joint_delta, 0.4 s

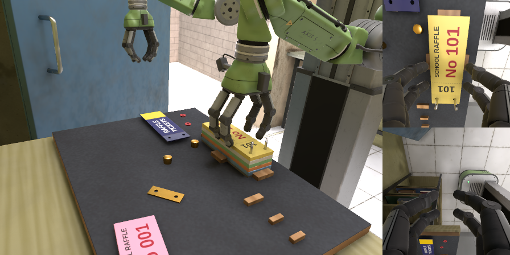R joints 32 -19 79 53 118 159 -102, 422 -380 1016, 0 14 -99, -100 -5 0, 23, tips 18 -20 147, 18 20 147, -18 20 147, -18 -20 147. L joints -9 -33 73 72 123 144 132, 421 144 976, 1 0 -100, -100 -1 -1, 60, tips 19 39 147, 18 -38 146, -18 -38 146, -18 39 146. Torso joints 809. Base. Camera 786 542 1235, -48 -76 -43, -86 51 6

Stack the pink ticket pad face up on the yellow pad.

Rt500500500i500500500m500500500r500500500 L498480572470450558454505t500502500i500497500m500498500r500502500 B500500500
